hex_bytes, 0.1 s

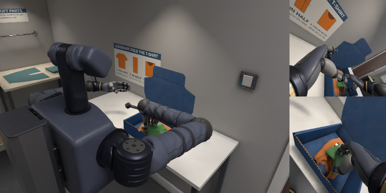R 29 664 945, 0 100 0, 35 0 94, 45, tips 15 17 124, 21 77 125, 4 78 125, -12 78 121, -28 80 110. L -132 501 1125, 81 10 -57, -58 1 -82, 96, tips 15 13 123, 21 -106 124, 4 -107 125, -13 -107 122, -27 -101 104. Base. Camera 1549, 1 44 90, 100 -1 0

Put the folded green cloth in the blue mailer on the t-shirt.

7EA7F27B18077F3801862800800800800800800800800800800800800800800800800800800800800800000800800800800800800800800800800800800800800800800800800
